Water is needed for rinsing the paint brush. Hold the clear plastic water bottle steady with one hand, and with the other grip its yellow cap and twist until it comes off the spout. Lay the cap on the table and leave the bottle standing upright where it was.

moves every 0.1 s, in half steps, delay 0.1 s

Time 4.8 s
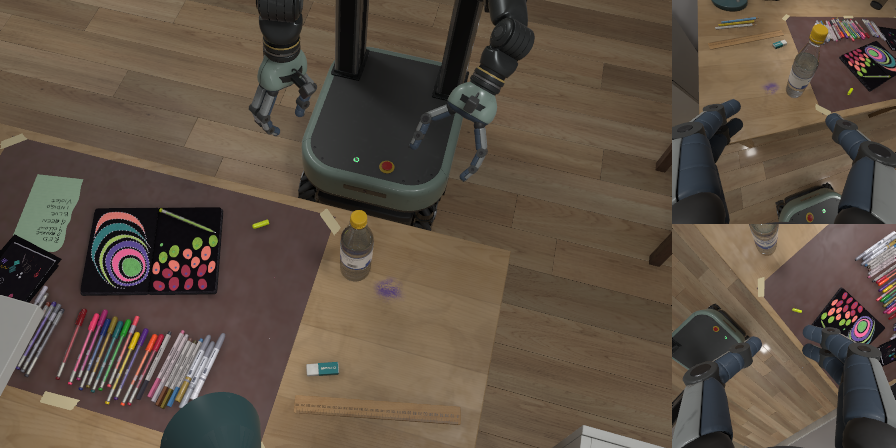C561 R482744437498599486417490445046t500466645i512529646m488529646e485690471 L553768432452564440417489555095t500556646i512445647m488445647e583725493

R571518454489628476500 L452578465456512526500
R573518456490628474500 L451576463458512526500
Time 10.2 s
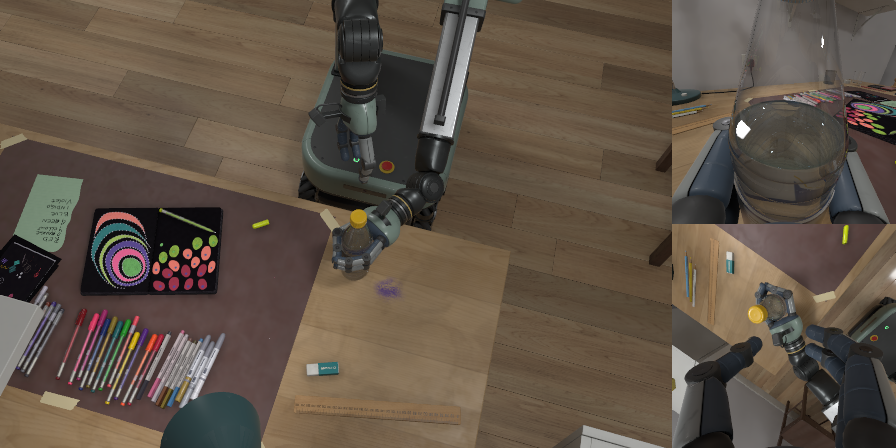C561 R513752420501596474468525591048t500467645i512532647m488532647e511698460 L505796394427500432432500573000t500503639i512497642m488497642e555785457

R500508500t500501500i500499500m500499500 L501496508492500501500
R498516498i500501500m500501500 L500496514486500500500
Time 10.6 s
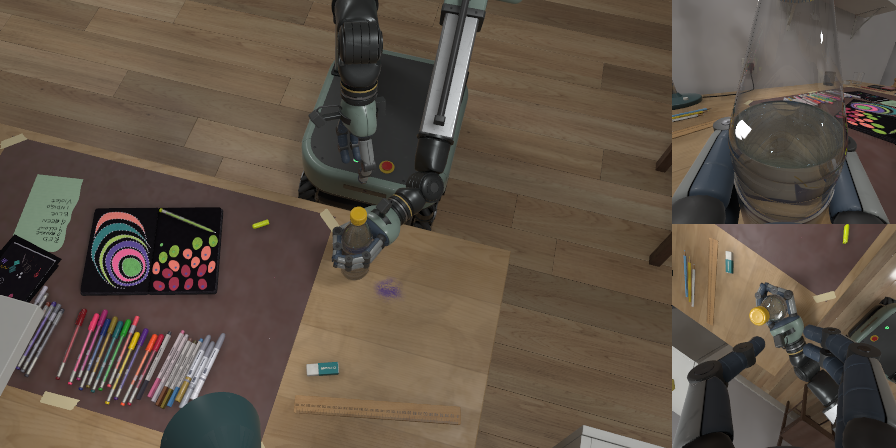C561 R513754419501596474468525591043t500470645i512530646m488530646e511699460 L505796395427497432432503573000t500503640i512497642m488497642e555786458

R499532494t500499500 L498500530474500498500
R499532494 L498502528476500499500
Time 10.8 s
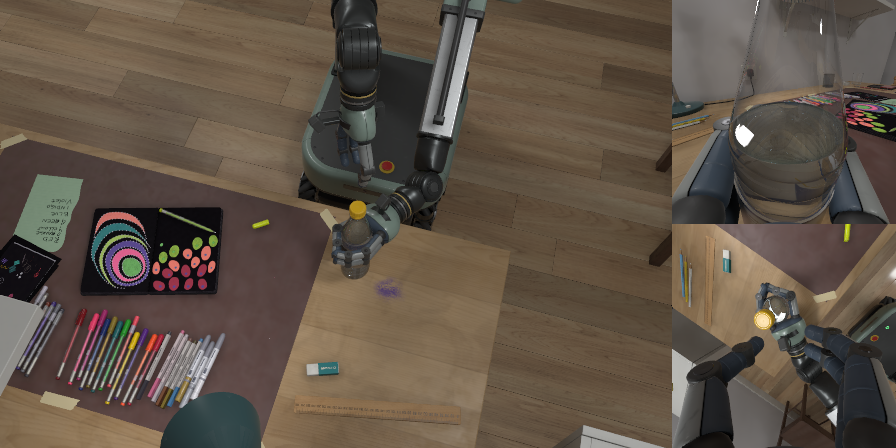C561 R513756419502597475469525592045t500469645i512531646m488531646e511701459 L505795397427493432432509573000t500503640i512497642m488497642e555787459

R499526496 L499504522480500499500
R499518496 L502506516486498502500i500513494m500514493
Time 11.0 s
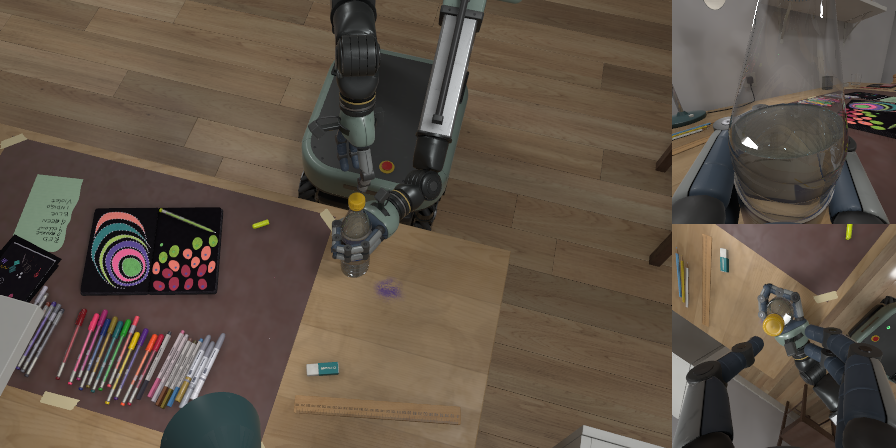C561 R513759418502597475469525592046t500468645i512531646m488531646e511704459 L504794399426489433432514572000t500502640i512497642m488497642e555789461

L501508510490500503500
hold
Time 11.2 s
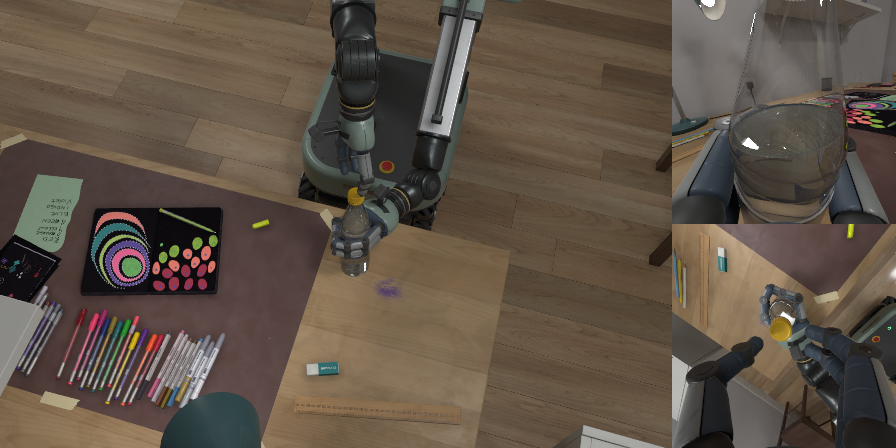C561 R513761418502597475469525592046t500468645i512531646m488531646e511706458 L504794401426486434432518571000t500502640i512497642m488497642e555790462

hold
hold
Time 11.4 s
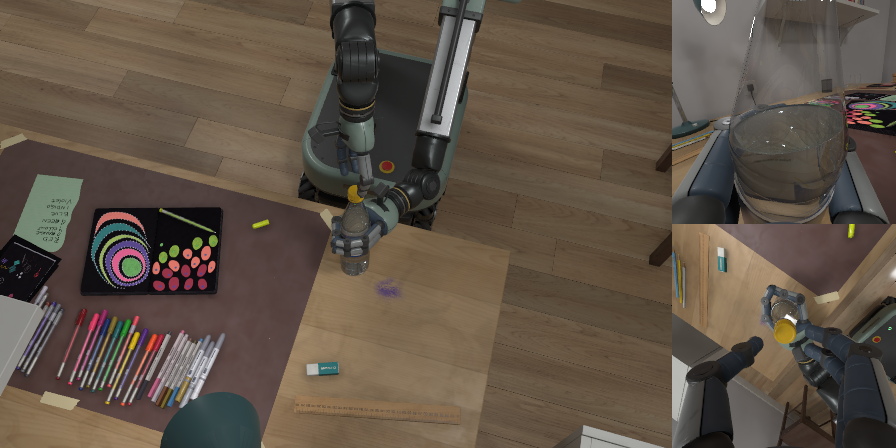C561 R513762418502597475469525592046t500468645i512531646m488531646e510706458 L504794401426485434432519571000t500502640i512497642m488497642e555791462

L502510500
hold
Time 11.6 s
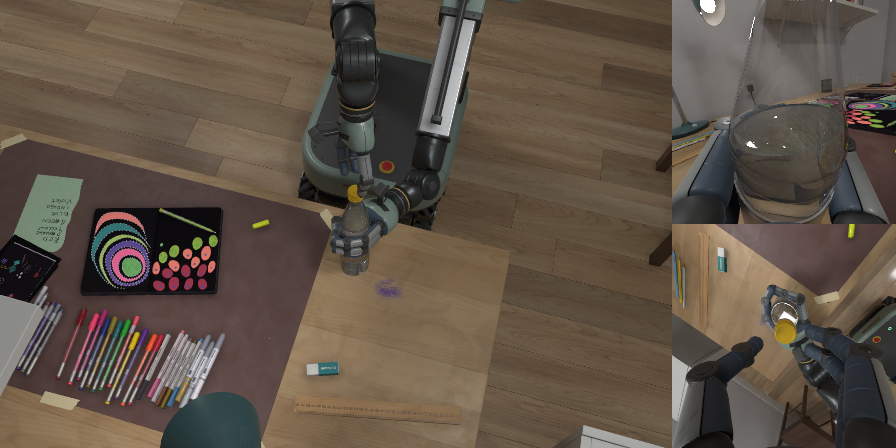C561 R513762418502597475469525592046t500468645i512531646m488531646e511706458 L504794401426485434432519571000t500502640i512497642m488497642e555791462

R498500498
hold
